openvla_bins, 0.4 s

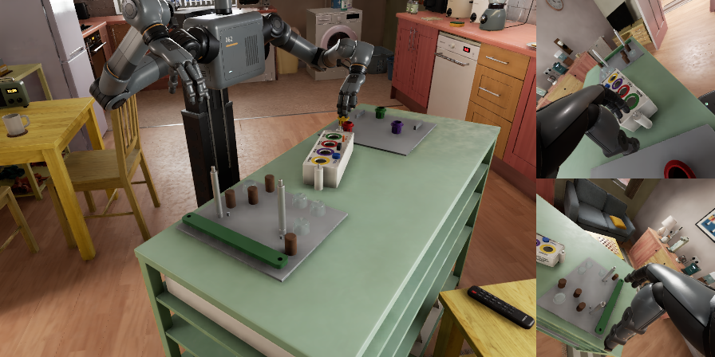R -208 -220 988, 5 87 49, 77 28 -57, 96, tips 17 -13 122, 29 106 123, 6 107 125, -18 107 121. L 293 -254 1453, 5 87 48, 48 -45 75, 50, tips 17 -14 123, 27 -80 125, 6 -80 125, -13 -40 66. Base. Camera 1512, -5 -87 -49

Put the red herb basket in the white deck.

128 128 128 128 128 128 255 128 128 128 128 128 128 128 128 128 128 128 128 145 119 187 128 128 128 132 128 128 128 128 128 128 128 128 128 128 128 128 128 128 128
